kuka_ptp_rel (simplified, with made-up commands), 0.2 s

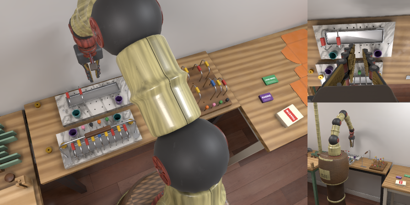R joints -13 29 30 79 1 41 6, 649 145 181, 1 1 -100, 11 -99 -1, 18. Torso joints 412. Base. Camera 85 142 1005, 40 -22 -89, -30 -95 10

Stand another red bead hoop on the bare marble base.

PTP_REL {A1 4.28, A2 -1.58, A3 0.32, A4 1.44, A5 0.01, A6 -0.16, A7 -4.29}
